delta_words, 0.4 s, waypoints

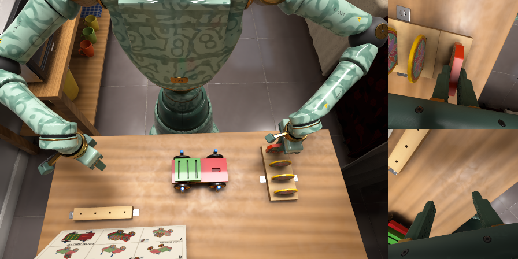R -305 716 218, 1 100 0, -85 1 52, 60. L 329 810 306, 1 100 1, -4 -1 100, 13. Base. Camera 885, 1 91 42, 100 -1 0

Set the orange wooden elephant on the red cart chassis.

R left 1 down 1 near 1 tipaway 0 L up 1 tipleft 1 close 13 B500500500
